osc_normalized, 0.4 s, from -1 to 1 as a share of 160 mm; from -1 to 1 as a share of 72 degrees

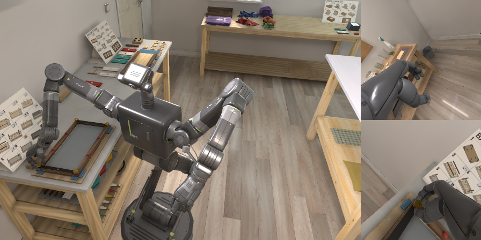R 386 -452 61, 0 0 -100, 57 -82 0, 17, tips 16 31 124, 24 64 125, 6 61 125, -10 41 57, -21 40 52. L 331 394 271, 0 0 -100, -95 30 0, 46, tips 15 -16 124, 24 -77 125, 6 -77 125, -10 -40 66, -22 -39 60. Base. Camera 833 674 1119, -68 -40 -62, -52 85 1

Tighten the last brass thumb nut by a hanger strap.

[0.001, 0.002, 0.004, 0.000, -0.001, -0.639, 0.97, 0.000, 0.018, -0.005, 0.000, -0.010, -0.002, 0.001, -0.004, 0.000, 0.001, 0.005, -0.006, -0.003, 0.007, -0.005, 0.004, 0.003, -0.002, 0.000, 0.000, 0.000, 0.04, 0.000, 0.000, 0.000, 0.000, 0.000, 0.000, 0.000, 0.000, 0.000, 0.000, 0.000, 0.000, 0.000, 0.000, 0.000, 0.000, 0.000, 0.000]
